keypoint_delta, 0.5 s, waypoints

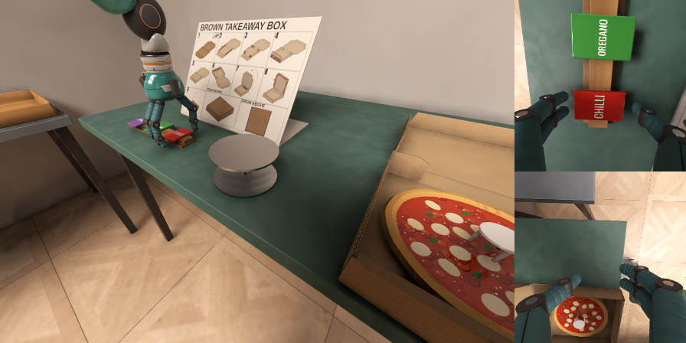R 462 58 -95, 0 100 1, -52 1 -85, 54, tips 0 -36 145, 12 35 146, -12 35 146. L -212 209 444, 0 100 0, 54 0 84, 90, tips 0 54 145, 12 -53 147, -12 -53 146. Base. Head 31 38. Camera 233, 0 61 79, 100 0 0

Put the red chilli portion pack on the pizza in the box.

R502500499496501497499500505t500500500i500500500m500500500 L499500500494499489509500511t500493500i500508500m500508500 B500500500
